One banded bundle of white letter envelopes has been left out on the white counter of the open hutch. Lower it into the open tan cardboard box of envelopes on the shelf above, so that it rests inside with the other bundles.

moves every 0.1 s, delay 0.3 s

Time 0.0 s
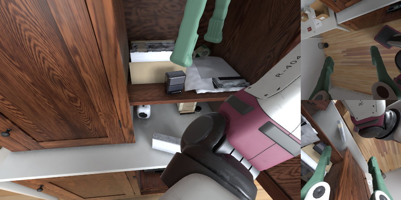C545 R519524300500600500435500424100e570499291 L414532207466590528594530515100e435512140

hold
R499503499498501499500
R497508498496502498497
R492518496492505495500
R488529494487508492497
R485537492483511491500
R483542491480513490497
R483545490479514490500
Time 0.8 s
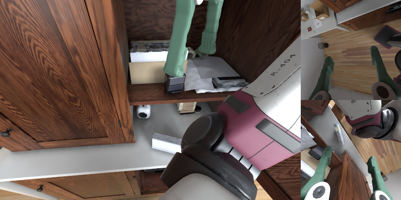C545 R517530299506599490431497428096e569499293 L414532207466590528594531515100e434512140

R483546490479515491497
R485546489479517493500
R486547488479518495497
R488546489480520497500
R489546491481522499500
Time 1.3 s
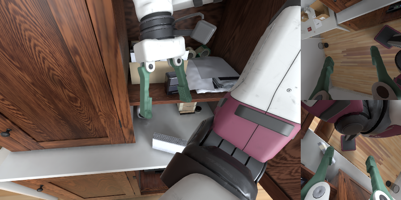C545 R508555293517585451413489451088e559499307 L414532207466590528594530515100e435512140

R492544493483524502500
R495540494485525504496
R498536495488524505500
R500533497490523505500
R501530500492523506500
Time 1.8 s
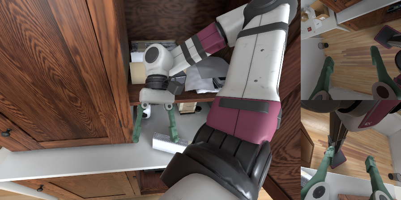C545 R502580287492560420402481496084e559517325 L414532207467590528594530515100e435512140

R502528502493523506495
R503528506492523505500
R505530509492523504500
R507533514491524503500
R509536518490526501500
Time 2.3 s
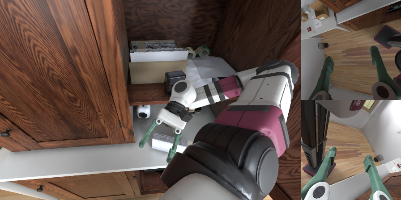C545 R503597287450540423413475543076e583551321 L414532207467590528594530515100e434512140

R512537523491528498500
R514536528492529495497
R516534531494529492500
R517533533495530489500
R518530534496530487500
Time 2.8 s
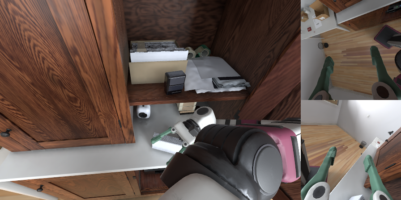C545 R508616298417527452447485583076e597576293 L414532207466590528594530515100e434512140

R519527534497529485500
R519523532497527485500
R517518528498524486500
R514512523499520487500
R510508517500515490500
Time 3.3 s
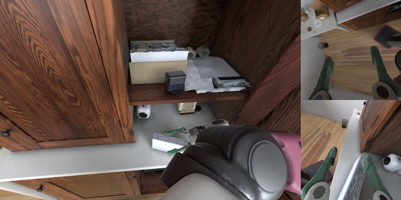C545 R518633316411545499498499600073e600576279 L414532207466590528594530515100e435512140

R507505511500510493500
R504502507500506496500
R501500504501503498500
R500500501
R500500500
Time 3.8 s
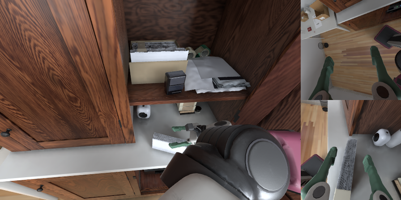C545 R525639326424561522527499596073e602572278 L414532207466590528594530515100e435512140

hold
hold
R498504500
R495510499500500499490
R493515499
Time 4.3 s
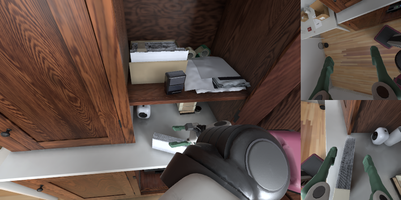C545 R525639326425561524529498596073e602572278 L414532207466590528594530515100e435512140

R493518501499500500487
R495515501
R497510500
R498505500
hold
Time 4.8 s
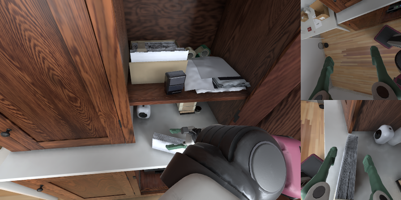C545 R522646326425561524529498596072e599581275 L414532207466590528594530515100e435512140

hold
R501500500500500500463
hold
R500500500
hold
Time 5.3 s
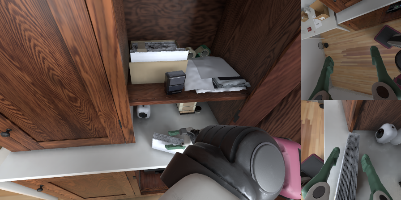C545 R522648326425562524529498596059e598584275 L414532207466590528594530515100e435512140

hold
hold
hold
hold
R500498499
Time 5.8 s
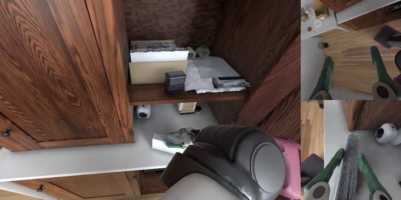C545 R522648326425562524529498596036e598584275 L414532207466590528594530515100e435512140

R499496498
R496494496500498500500
R494493493499496501500
R489491489499493502500
R484490486499491503500
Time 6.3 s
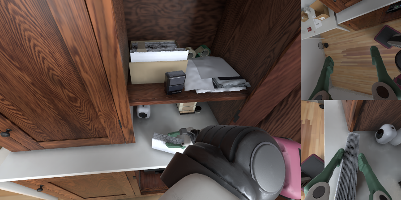C545 R521647326425561524529498596036e598584275 L414532207466590528594530515100e435512140

R479489482498488504500
R476487479498485505500
R473485477498484505500
R470483476498483505500
R469480474498482504500
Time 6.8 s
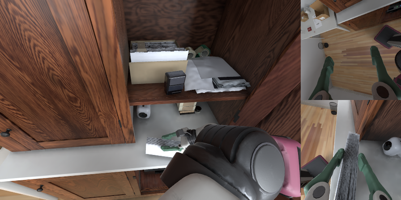C545 R513642318419557509512502599036e598583277 L414532207466590528594530515100e435512140

R470478474498482504500
R471475475499483503500
R471473476500483502500
R473469478500484501500
R475466482501485499500
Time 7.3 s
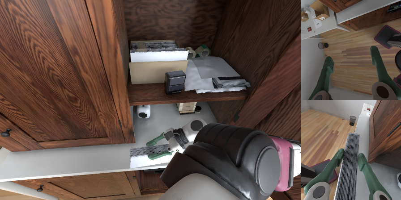C545 R496632304416550480480505598036e593590285 L414532207466590528594530515100e435512140

R479463486502486497500
R483460491503487495500
R487458497504488493500
R491457501504489492500
R495456505504491492500
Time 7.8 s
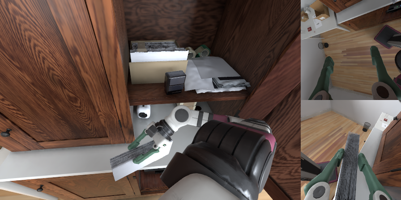C545 R483613294426553459453504588036e583593304 L414532207466590528594531515100e435512140

R498456507504493493500
R501456509504493493500
R503457511503494493500
R505458513501495494500
R506459515500495494500
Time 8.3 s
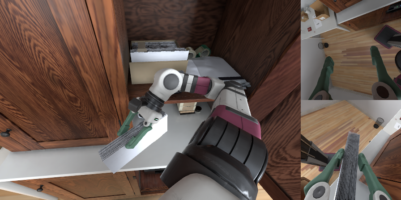C545 R480589296444568452439505579036e567575331 L414532207466590528594531515100e435512140

R507459517499495495500
R508460518498496496500
R509462520497497497500
R511463521497498499500
R513465524497500501500
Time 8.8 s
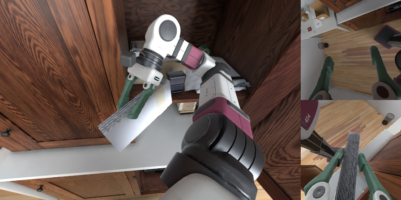C545 R484566305458574448432512573036e554563340 L414532207466590528594531515100e435512140

R515468527497502502500
R517472530496503503500
R517476533496504505500
R518480537497506506500
R518484538498507505500
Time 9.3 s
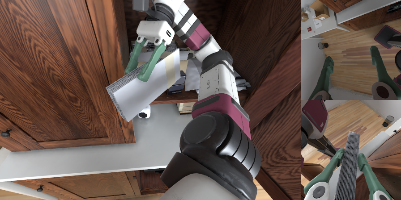C545 R491546318458571444432516572036e552553341 L414532207466590528594530515100e435512140

R516486539499510505500
R513488540500513505500
R510490539501515504500
R505490537501517504500
R500491536501518504500
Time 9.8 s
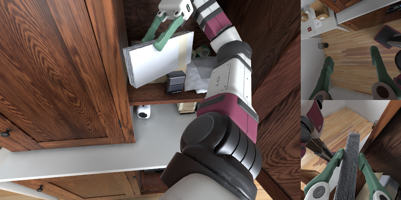C545 R501536339443563448441513580036e560545337 L414532207466590528594530515100e434512140

R497491535502518503500
R495492533502517502500
R494493530501516502500
R494495525501513502500
R496496520502510502500
